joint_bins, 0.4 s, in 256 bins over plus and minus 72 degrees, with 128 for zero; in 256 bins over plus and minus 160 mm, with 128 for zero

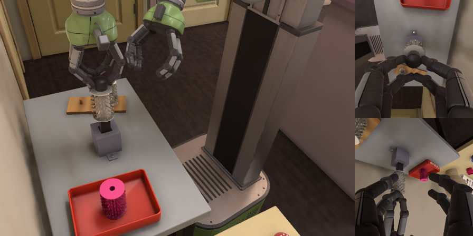R joints -49 -37 35 114 12 -85 -47, 373 58 196, 57 35 -74, -51 86 1, 56, tips 18 -36 146, 18 36 146, -18 36 146, -18 -36 147. L joints -20 -12 83 33 133 130 -36, 494 47 203, 0 0 -100, 99 -15 0, 22, tips 18 18 146, 18 -20 146, -18 -5 142, -18 6 142. Torso joints 800. Base. Camera 682 576 591, -46 -58 -67, -82 56 7

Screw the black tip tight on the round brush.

128 127 130 127 128 128 128 114 128 128 128 128 128 128 128 128 128 128 128 128 129 121 129 138 125 133 32 15 129 128 128 127 127 128 128 128 128 128 128 128 126 128 128 128
